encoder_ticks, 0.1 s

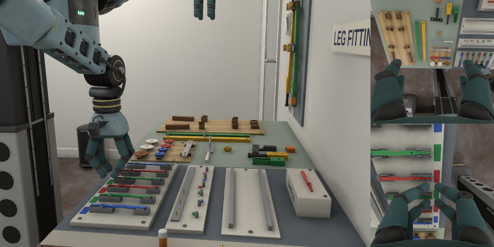R joints 66 72 -117 136 45 -64 -103, 250 -235 38, 0 0 -100, -100 1 0, 8, tips 19 -12 131, 19 12 131, -19 12 131, -19 -11 130. L joints 115 39 -92 102 -68 99 -25, 434 125 395, 0 0 -100, 0 -100 0, 112, tips 19 66 131, 19 -66 131, -19 -66 131, -19 66 131. Torso joints 787. Base. Camera 515 -957 316, -13 97 -23, 99 13 -1
2801,2864,721,3594,2564,1317,879,8,19,-12,131,19,12,131,-19,12,131,-19,-11,130,3352,2487,999,3213,1270,3170,1764,112,19,66,131,19,-66,131,-19,-66,131,-19,66,131,787,0,0,2048

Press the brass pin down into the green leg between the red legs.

2800,2864,721,3591,2565,1319,877,8,19,-11,131,19,12,130,-19,11,131,-19,-12,131,3352,2487,999,3212,1270,3170,1764,112,19,66,131,19,-66,131,-19,-66,131,-19,66,131,787,0,0,2048
